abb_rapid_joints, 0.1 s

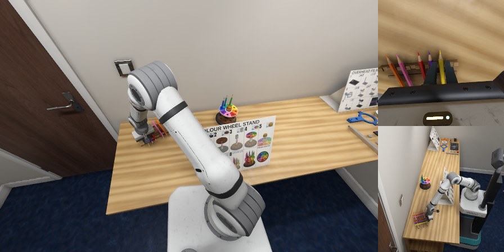R joints -42 47 102 -3 25 14, 481 373 54, 9 5 -99, -51 86 0, 17. Torso joints 559. Base. Camera -1 145 784, 62 -4 -78, -7 -100 0
MoveAbsJ [-42.0,46.9,102.5,-2.9,24.6,13.6], vmax, fine, tool0;
g_MoveTo 17.0;
Set_torso [559.4];
Set_base [0.0,0.0,0.0];

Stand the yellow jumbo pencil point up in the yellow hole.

MoveAbsJ [-41.9,48.1,102.0,-2.5,24.0,13.2], vmax, fine, tool0;
Set_base [0.1,0.0,0.0];
